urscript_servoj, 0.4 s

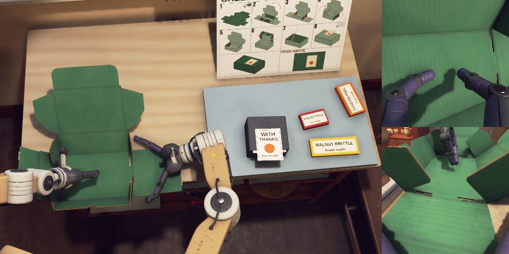R joints 92 33 -100 47 -64 77 105, 475 -180 16, -20 93 -31, 98 20 0, 126, tips 0 -101 126, 0 102 129. L joints 126 3 -114 98 -44 2 -82, 465 -24 25, 34 -36 -87, -9 -93 36, 33, tips 0 26 146, 0 -24 146. Torso joints 275. Base. Camera 65 -317 1389, 37 -2 -93, -3 -100 1
servoj([1.6121, 0.5747, -1.7402, 0.8223, -1.1178, 1.3416, 1.8256]) # right
rq_move(0) # right
set_thumb([0.000, -0.101, 0.126]) # right
set_index([0.000, 0.102, 0.129]) # right
servoj([2.2047, 0.0589, -1.9878, 1.7159, -0.7746, 0.0405, -1.4306]) # left
rq_move(188) # left
set_thumb([0.000, 0.026, 0.146]) # left
set_index([0.000, -0.024, 0.146]) # left
set_torso([0.275])
set_base([0.000, 0.000, 0.0000])

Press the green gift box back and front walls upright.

servoj([1.4522, 0.6200, -1.3649, 0.9770, -1.2004, 1.0372, 1.8859]) # right
set_thumb([0.000, -0.101, 0.127]) # right
set_index([0.000, 0.103, 0.129]) # right
servoj([2.1864, 0.0600, -1.9999, 1.7158, -0.7688, 0.0301, -1.4377]) # left
rq_move(116) # left
set_thumb([0.000, 0.025, 0.146]) # left
set_index([0.000, -0.059, 0.149]) # left
set_base([0.000, 0.000, 0.0002])
